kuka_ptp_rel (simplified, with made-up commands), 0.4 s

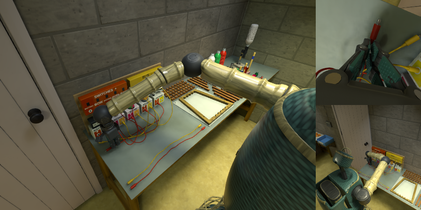R joints 97 -10 67 75 -78 -74 -16, 685 319 38, 1 -9 -100, 99 13 0, 5. Torso joints 621. Camera 100 458 762, 63 -46 -63, -59 -81 1

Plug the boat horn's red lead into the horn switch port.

PTP_REL {A1 4.47, A2 4.30, A3 0.59, A4 16.85, A5 0.63, A6 2.06, A7 28.19}
GRIP(0.0)
SET_torso({t1 1.2})
